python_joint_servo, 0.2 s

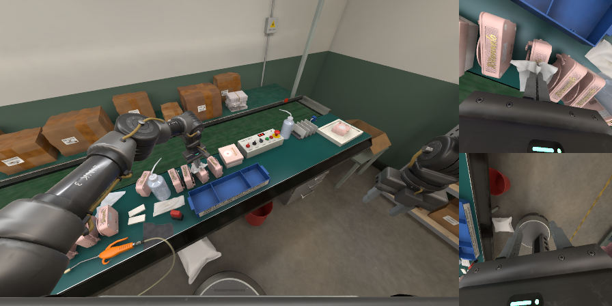R joints 139 74 -134 136 -84 11 5, 335 -447 308, 0 0 -100, -60 -80 0, 56. L joints 85 2 -124 41 -61 21 -4, 658 170 103, 0 0 -100, -64 77 0, 2. Torso joints 793. Base. Head 0 46. Camera 130 -1 740, 70 0 -72, 0 -100 0
right.servo_j([2.426, 1.285, -2.336, 2.375, -1.458, 0.199, 0.087])
right.gripper.move(0.056)
left.servo_j([1.477, 0.041, -2.173, 0.721, -1.071, 0.373, -0.068])
left.gripper.move(0.002)
torso.move(0.793)
base.move(0.000, 0.000, 0.000)
head.move(-0.001, 0.800)

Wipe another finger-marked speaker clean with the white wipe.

right.servo_j([2.427, 1.286, -2.336, 2.376, -1.459, 0.200, 0.087])
left.servo_j([1.509, 0.071, -2.132, 0.812, -1.094, 0.329, -0.035])
left.gripper.move(0.000)
